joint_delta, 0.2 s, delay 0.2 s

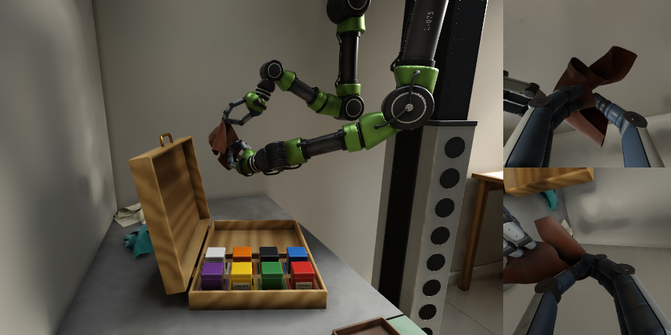R joints -9 -10 128 -2 -96 3, 534 -162 361, 88 8 -47, 47 4 88, 0, tips 0 -5 146, 12 1 145, -12 6 148. L joints -27 -2 74 72 -16 -112, 516 -129 248, 41 -89 21, 57 7 -82, 8, tips 0 13 145, 12 -13 147, -12 -13 147. Torso joints 832. Base. Camera 530 827 399, -8 -97 -22, -100 9 0

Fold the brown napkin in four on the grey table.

Rt500517491i500491495m500483492 L500500500500500500492t500492500i500509500m500508500 B500500500
